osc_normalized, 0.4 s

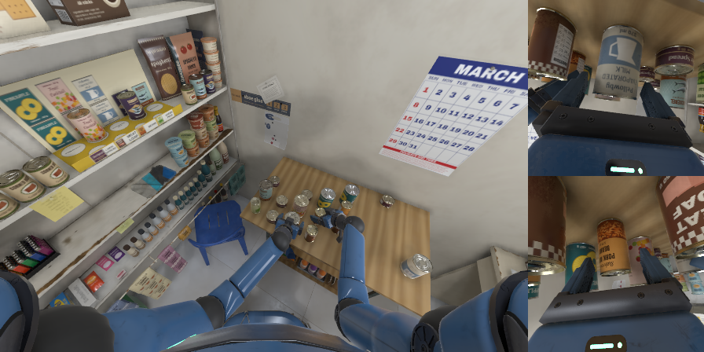R 579 -283 72, 62 30 -72, -44 90 0, 81. L 538 -134 86, 71 -34 -62, 44 90 0, 94. Base. Head 0 49. Camera 108 0 903, 66 0 -75, 0 -100 0

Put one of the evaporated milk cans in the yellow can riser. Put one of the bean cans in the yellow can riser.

[0.000, 0.000, 0.000, 0.000, 0.000, 0.000, 0.10, 0.000, 0.000, 0.000, 0.000, 0.000, 0.000, -0.34, 0.000, 0.000, 0.000, 0.000, 0.000]
